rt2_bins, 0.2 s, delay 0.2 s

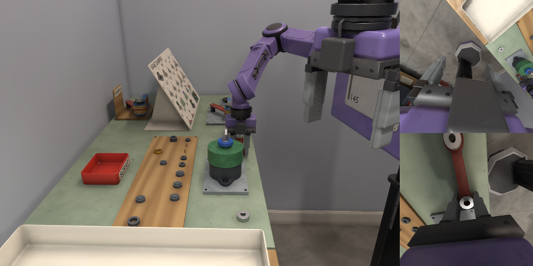R 368 -270 15, 0 0 -100, -97 23 0, 32. L 375 282 333, 0 0 -100, 38 -92 0, 94. Base. Camera 616 648 500, -11 -91 -41, -99 14 -3

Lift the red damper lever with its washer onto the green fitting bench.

0 128 128 128 128 128 128 193 128 128 128 128 128 128 0 128 128 128
